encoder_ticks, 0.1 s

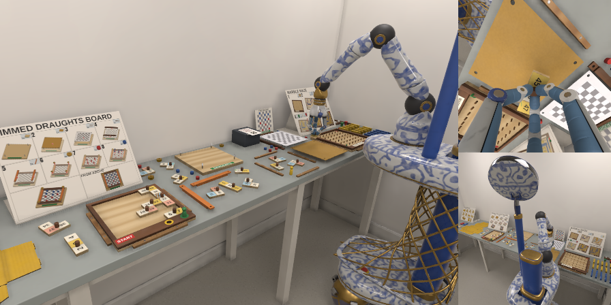R joints -43 33 -30 112 23 41 -10, 464 131 106, 0 -2 -100, 99 15 0, 5, tips 0 -12 145, 9 5 145, -9 5 144. Torso joints 552. Base. Camera -333 1447 542, 70 -62 -36, -66 -75 3
1557,2421,1701,3327,2312,2516,1936,5,0,-12,145,9,5,145,-9,5,144,552,0,0,2048

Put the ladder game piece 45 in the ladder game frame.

1556,2423,1701,3325,2311,2517,1937,8,0,6,134,-12,-8,129,12,-8,128,552,2,25,2048
